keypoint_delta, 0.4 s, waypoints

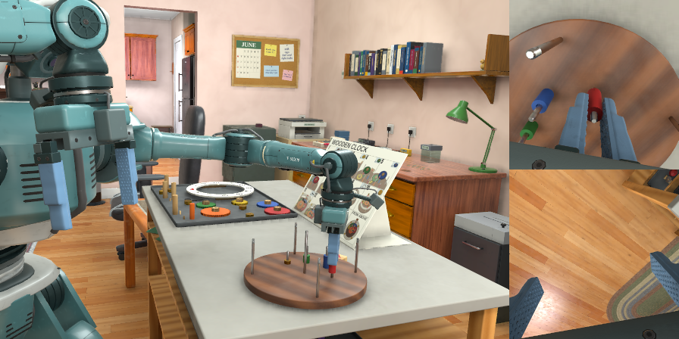R -184 142 519, 12 99 -4, 35 0 94, 110. L 183 357 929, 0 100 0, -28 0 -96, 14. Base. Camera 424, 0 17 98, 100 -3 0

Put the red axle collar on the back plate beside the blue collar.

L499513499498501487506501516 B500500500
